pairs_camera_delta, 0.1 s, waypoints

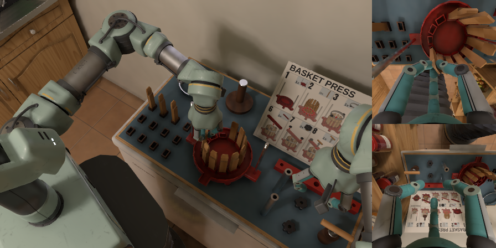R 286 139 643, 3 52 85, -43 -76 48, 44, tips 0 -30 146, 26 15 146, -26 15 147. L 58 30 917, 5 53 85, 99 5 -9, 5, tips 0 13 148, 7 -5 147, -8 -5 147. Base. Camera 990, -3 -52 -85

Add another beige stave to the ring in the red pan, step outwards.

R: position x=+0 y=+0 z=+0 thumb thumb_x=+0 thumb_y=+1 thumb_z=-1 index index_x=+0 index_y=+1 index_z=+0 middle middle_x=+0 middle_y=+0 middle_z=-1 | L: position x=-1 y=+2 z=+4 rotation rx=+0.0 ry=+0.3 rz=-0.1 grip=-5 thumb thumb_x=+0 thumb_y=-11 thumb_z=-5 index index_x=-5 index_y=+10 index_z=-5 middle middle_x=+5 middle_y=+10 middle_z=-5 | base forward=+0 left=+0 turn_left=+0.0
